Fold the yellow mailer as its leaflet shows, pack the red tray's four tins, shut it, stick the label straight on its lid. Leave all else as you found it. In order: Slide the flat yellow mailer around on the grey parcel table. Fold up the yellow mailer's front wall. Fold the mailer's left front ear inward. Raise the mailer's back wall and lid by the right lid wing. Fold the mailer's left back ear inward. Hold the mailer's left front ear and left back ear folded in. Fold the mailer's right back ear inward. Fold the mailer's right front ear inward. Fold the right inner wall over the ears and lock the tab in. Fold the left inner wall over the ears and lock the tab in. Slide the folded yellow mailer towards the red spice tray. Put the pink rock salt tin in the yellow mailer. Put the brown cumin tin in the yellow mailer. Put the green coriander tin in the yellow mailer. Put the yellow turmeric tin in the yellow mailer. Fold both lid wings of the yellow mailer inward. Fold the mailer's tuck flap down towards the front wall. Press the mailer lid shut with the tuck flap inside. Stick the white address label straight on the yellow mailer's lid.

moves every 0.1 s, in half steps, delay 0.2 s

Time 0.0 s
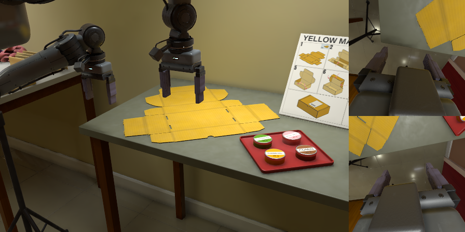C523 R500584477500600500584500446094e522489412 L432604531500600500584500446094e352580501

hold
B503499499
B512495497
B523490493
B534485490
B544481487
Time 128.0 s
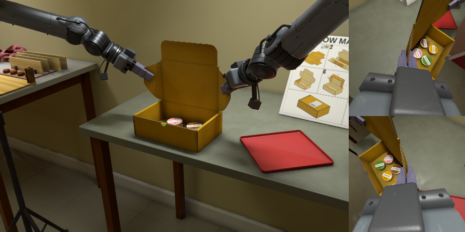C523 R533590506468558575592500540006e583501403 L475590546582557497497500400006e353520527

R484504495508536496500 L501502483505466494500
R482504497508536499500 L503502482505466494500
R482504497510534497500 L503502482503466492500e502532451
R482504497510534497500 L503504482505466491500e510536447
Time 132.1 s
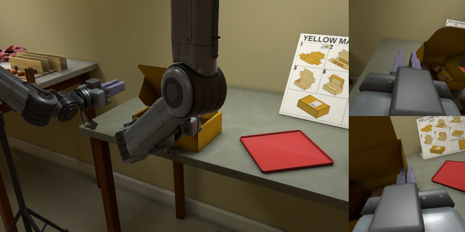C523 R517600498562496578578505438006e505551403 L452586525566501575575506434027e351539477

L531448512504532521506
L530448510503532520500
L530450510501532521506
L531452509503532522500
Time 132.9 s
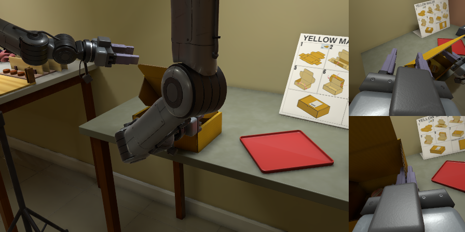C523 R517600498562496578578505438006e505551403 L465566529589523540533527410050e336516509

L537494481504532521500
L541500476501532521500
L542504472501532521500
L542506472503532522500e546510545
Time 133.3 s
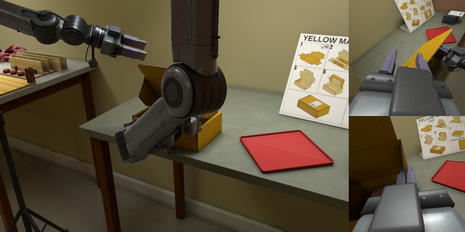C523 R517600498562496578578505438006e505551403 L474562525591539516502533406050e338511519

L542508472503532522500
L542506472503532522500
L542506469501532521500
L542508469501532521500
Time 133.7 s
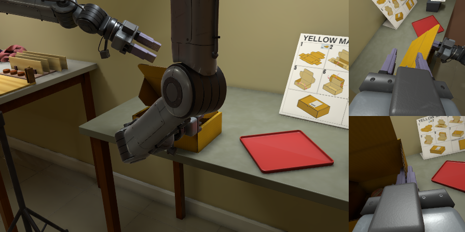C523 R517600498562496578578505438006e505551403 L484563519584554496474533409050e348514528

L532516469503530520500
L517530468502522517500
L502542468501514511500
L490548470
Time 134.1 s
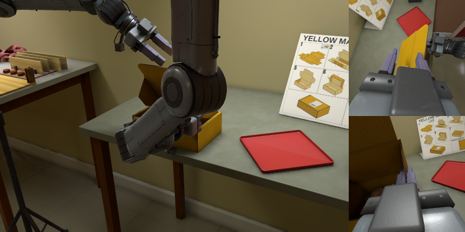C523 R517600498562496578578505438006e505551403 L492566513573566479450529418050e365518537

L485554476499502502503
L493560487500500500503
L502560501500498500503
L509558515
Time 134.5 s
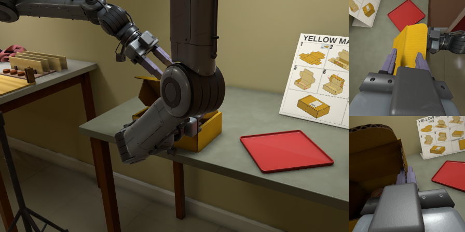C523 R517600498562495578578505438006e504551404 L490576507569568476446527421051e368521536

L511544521
L507522513
hold
hold
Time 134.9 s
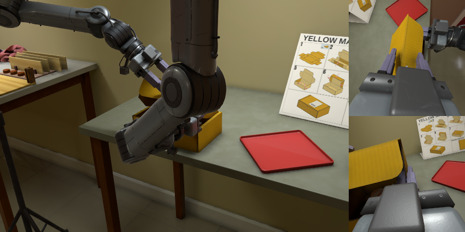C523 R517600498562496578578505438006e505551403 L492586509569568476446527420053e370525533

hold
hold
hold
R500496500
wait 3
L494490495
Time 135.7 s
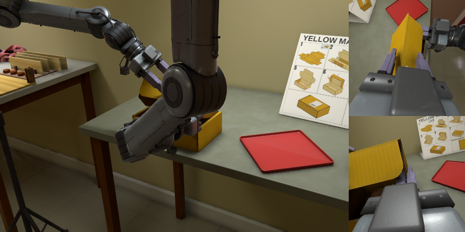C523 R517600498562496578578505438006e505551403 L492586509569568476446527420053e370525533

L488476486
L488468486
R500500500500500500512 L492468491e490486510
L497480498
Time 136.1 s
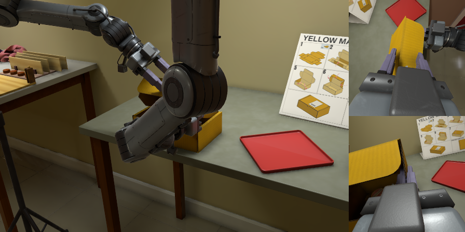C523 R517600498562496578578505438006e505551403 L491582507569568476446527420053e368524533

hold
hold
R495500494501500498500
R476502469501498498500e472492474
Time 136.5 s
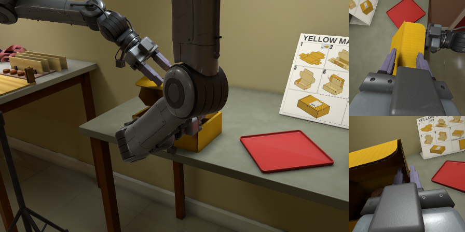C523 R517600498562497578579505438018e505551403 L490579507569568477446527420053e367522535

R458506440500494497500e453484446 L498500499
R450508424498492496500e450478434
R464506425498490493500e466476429
R517496438494482495500e533470412
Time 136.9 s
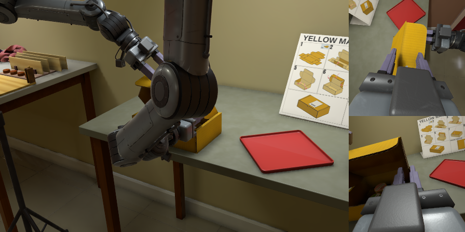C523 R511601489560495580580504441018e500549397 L490579507570568476446527420053e367522534

R569488450488474496500e612462407
R590484465484468495500e648454425
R582486482484466495509e649448450
R562494507484466495500
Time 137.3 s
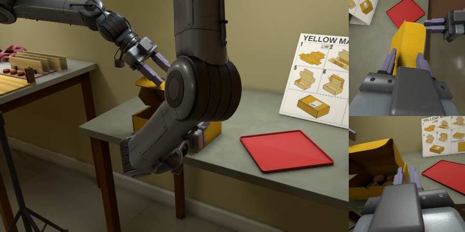C523 R517599476546499589589497454018e507542378 L490579506569568476446527420053e367522534

R548502532484466495517
R539506548484466495500
R534510554484466495519
R532510557484466495500
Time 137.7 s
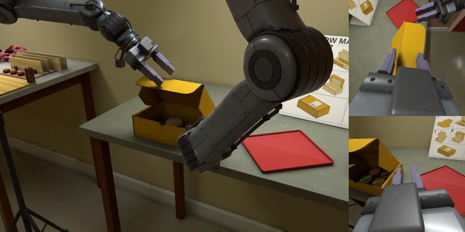C523 R530598480522510597597489479031e536533373 L490579506570568476446527420053e367522534

R532508557481466495508
R533508556481466495500
R533510556484466495509
R533510556482466497500
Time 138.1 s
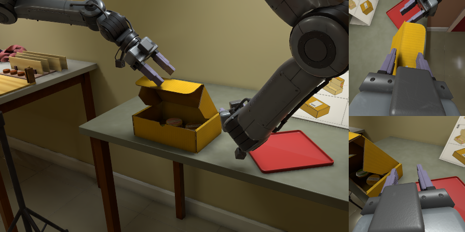C523 R537601492497522597599484507051e554526380 L490579506570568476446527420053e367522534

R533508556482466497508
R533508556484466495500
R529510555481466495507
R525510557481466495500
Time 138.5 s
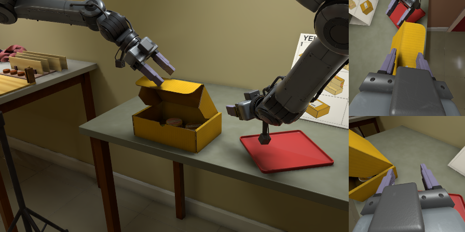C523 R544602503476533591594483530068e566520390 L490579506570568476446527420053e367522534

R515512559482466494505
R494516561482466497500
R474518563482466497500
R446520564484468495500
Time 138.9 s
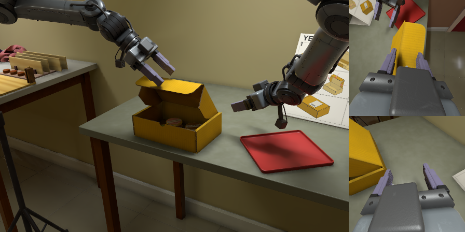C523 R549605518454547575580486558080e573519407 L490579506570568476446527420053e367522534

R421522563484470495500
R411524560485474496500
R411522560486474495500e464504613
R411524557486474495500e451498619
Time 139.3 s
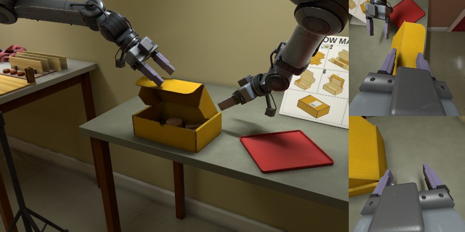C523 R536610532439557556563492577080e571521430 L490579506570568477446527420053e367522534

R413522557487476497500e437498618
R422520539490482497500
R436516521492486497500
R454512500
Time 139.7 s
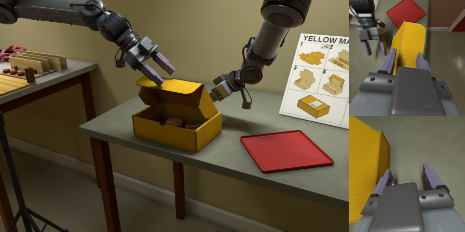C523 R516615544432563538548498588080e560522456 L490579506570568476446527420053e367522534

R470506492
R487506487
hold
hold
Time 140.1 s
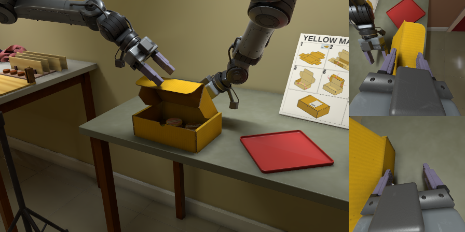C523 R507617545431564534544500590080e554523462 L490579507570568477446527420053e367522534

hold
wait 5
R501502498 L502516504500502500500
R501502498500502500500 L504532508501504498500
L504534511504502498500
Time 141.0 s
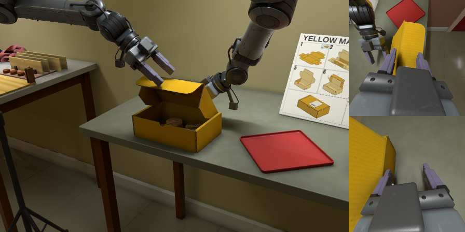C523 R507617544431564534544500590080e554523462 L490579506569568476446527420053e367522534

L506530512508500496496
L502526507519500489500
L495524496527500481494
L493524490531498479500
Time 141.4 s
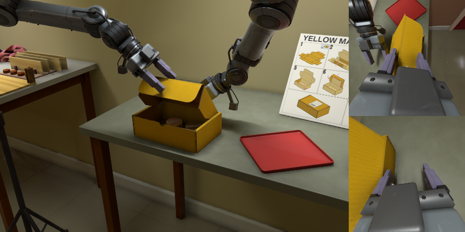C523 R507617544432564534545500589080e554523461 L491585508570567477445530422053e368524533

L493526490531498479500
L491526488531500479500
L490530490531498479497
L489532489529498479500
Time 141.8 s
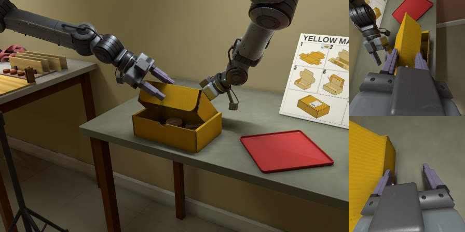C523 R507617544431564534545500589080e554523461 L490590506580559490451554431048e361528525

L489532489523498483500
L494522495513498493500
hold
L500502503
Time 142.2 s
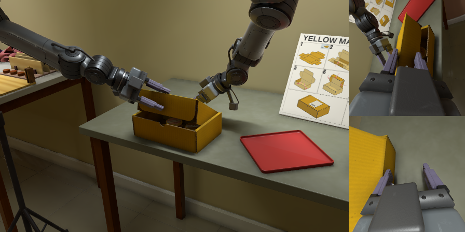C523 R507617544432564534545500589080e554523461 L487596503588548501461573444045e358532517

hold
L499504502500500500494
L496514499495500504500
L491524495488500509490
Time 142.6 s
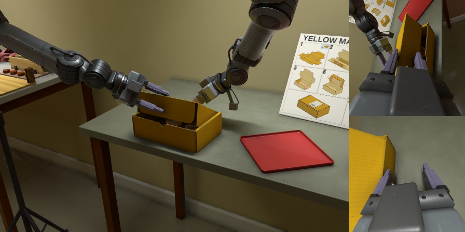C523 R507617544432564534545500589080e554523461 L487597503588547502462574445045e358532516

L491524495482498514500
L494522495477498520512
L495520496476496525500
L497520498478494526519
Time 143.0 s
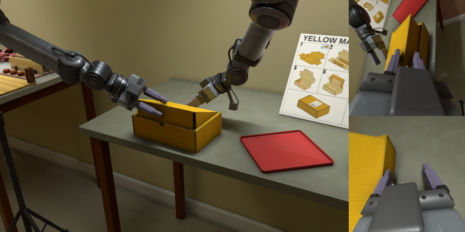C523 R507617544432564534545500589080e554523461 L486602501584553497457565438036e359532516

L499520494478494526500
R504494498500500500497 L499518494479496527500e530500523
R530466493500502503500 L498520496481496528500
R559442485500506507488 L500522497482496527500
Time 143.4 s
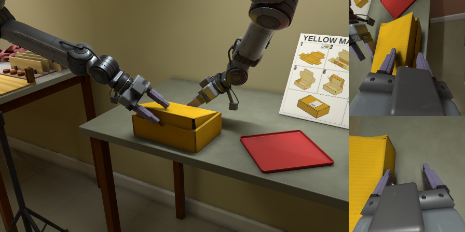C523 R507617544431564534545500589080e554523461 L485606500574567490449545426055e362532519

R575444462499516514500 L502522497487496523500
R573456440500522520489 L501520496494498518500
R572466426501524526500 L501514496497498510500
R570466428502526527490 L500502500496500505490
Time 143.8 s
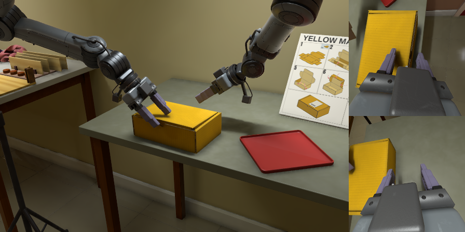C523 R520607538430559540552504585061e564520451 L485610500561578484445527421055e369533523

R569466430501526526500 L505472516495500506500
R570466428499526527490 L510446540493500510468
R572464432501526528500 L518452569489500514500
R571464431502526527491 L521474587485500519460
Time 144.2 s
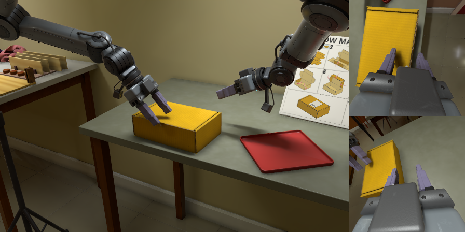C523 R536599522429546554566515574040e573519427 L485607502556581482444521420053e372533525

R569468430501526526500e507476415 L525484595484500521468
R568472431501526526495 L523486591486500522500
R561480433501526526500 L513490555492500514500
R551490433502526527500 L503496515496500505500
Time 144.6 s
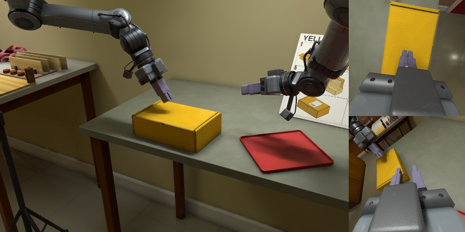C523 R551591507434532568575529559023e576514407 L490601521545586474443505418000e384528535

R541500433501526528500
R539504439499528527500 L498502499
R538506444501528526500
R534512443501526526500
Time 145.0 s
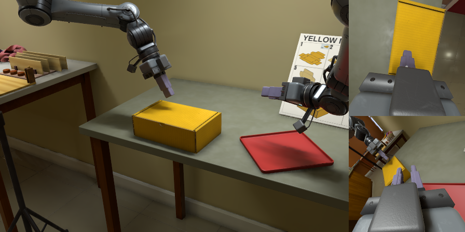C523 R563589492444519580578545544023e573513392 L491600525541586471443500418000e390526539

R532514442501526526500
R535510441501528526500
R535510441501528526500
R534512443501526526500
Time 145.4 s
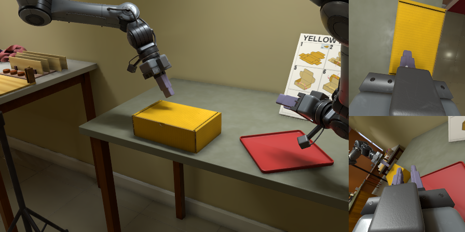C523 R571591480458510590575560528023e565516381 L491601526541587471443500418000e390526539

R534512443501526526500
R534510443501528526500
R533510440502528527500
R533512440501526526500
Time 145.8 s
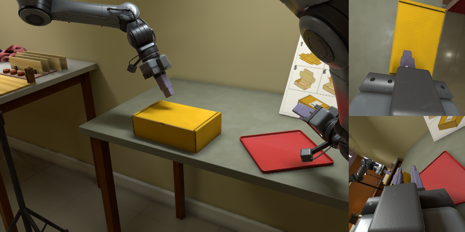C523 R578594467477503597566574513023e555520373 L491600526541587471443500418000e390526539

R534510443501526526500
R535510444501528526500
R534510443501526526500
R534510443501526526500
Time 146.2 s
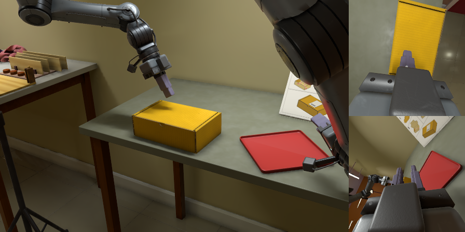C523 R586596453497500600551586501023e544523367 L491601526541587471443500418000e390526539

R537510442501528526500
R534512443501528526500
R534510443501526526500
R534510443501526526500
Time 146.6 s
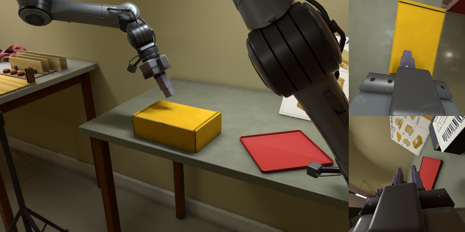C523 R594598440517502598532594493023e535526364 L491601526541587471443500418000e390526539

R535510441501526526500
R534512443501526526500
R537512445501526526500e479500491
R540520455499526524500e487502497
